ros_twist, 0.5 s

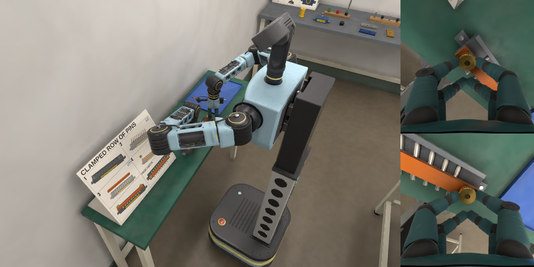R 375 -128 59, -1 0 -100, 53 -85 0, 21, tips 18 -18 131, 19 19 131, -19 6 127, -19 -6 127. L 361 101 59, 0 0 -100, 81 -59 0, 21, tips 19 19 131, 19 -19 132, -19 -6 127, -19 6 127. Base. Camera -191 911 1134, 37 -59 -72, -85 -53 1

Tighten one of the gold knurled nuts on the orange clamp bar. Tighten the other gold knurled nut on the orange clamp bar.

right_twist: {linear: {x: 0.018, y: -0.015, z: -0.001}, angular: {x: 0.00, y: 0.00, z: 1.22}}
right_gripper: {position: 0.037}
right_thumb: {thumb_x: -0.001, thumb_y: -0.038, thumb_z: 0.007}
right_index: {index_x: 0.002, index_y: 0.050, index_z: 0.012}
right_middle: {middle_x: 0.000, middle_y: 0.039, middle_z: 0.011}
right_ring: {ring_x: 0.000, ring_y: -0.039, ring_z: 0.011}
left_twist: {linear: {x: 0.019, y: -0.006, z: -0.001}, angular: {x: 0.00, y: 0.01, z: 1.13}}
left_gripper: {position: 0.037}
left_thumb: {thumb_x: 0.000, thumb_y: 0.042, thumb_z: 0.007}
left_index: {index_x: 0.000, index_y: -0.052, index_z: 0.011}
left_middle: {middle_x: 0.000, middle_y: -0.039, middle_z: 0.009}
left_ring: {ring_x: 0.000, ring_y: 0.039, ring_z: 0.009}
cmd_vel: {linear: {x: 0.000, y: 0.000}, angular: {z: 0.000}}
